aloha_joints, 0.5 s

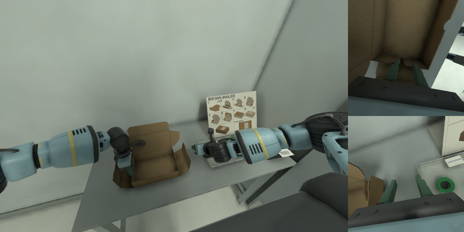R joints 99 54 -122 115 15 -51 103, 509 -263 82, 70 5 -71, 0 -100 -8, 50. L joints 97 24 -106 86 91 -70 -29, 474 105 70, -10 -6 -99, -100 0 10, 35. Torso joints 490. Base. Head -15 37. Camera 133 -22 627, 77 -20 -61, -25 -97 0
[1.691, 0.420, -1.857, 1.493, 1.595, -1.221, -0.502, 0.31, 1.720, 0.936, -2.123, 2.016, 0.266, -0.897, 1.791, 0.46, 0.490, 0.000, 0.000, 0.000, -0.255, 0.653]

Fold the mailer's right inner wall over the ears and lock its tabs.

[1.681, 0.417, -1.863, 1.482, 1.588, -1.214, -0.507, 0.33, 1.716, 0.928, -2.120, 2.006, 0.267, -0.896, 1.791, 0.46, 0.489, 0.000, 0.000, 0.000, -0.254, 0.653]
